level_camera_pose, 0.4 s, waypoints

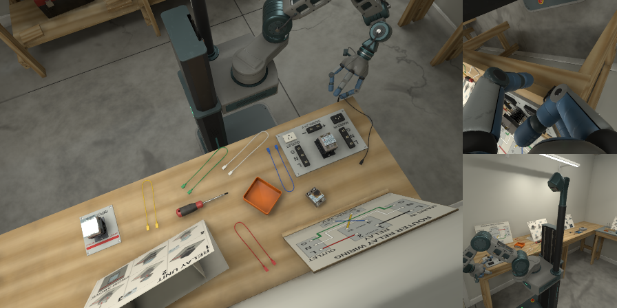R 358 1121 726, -49 72 -49, 79 14 -59, 33, tips 0 -26 158, -24 0 99, 0 26 158, -126 0 136. Base. Camera 1996, -7 92 38, 100 7 0
R589780431451572451579514441033t500500500i500500500m500500500r500500500 B500500500

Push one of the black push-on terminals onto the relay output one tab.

R591780432451572451579514441034i500500501m500499500r500500499
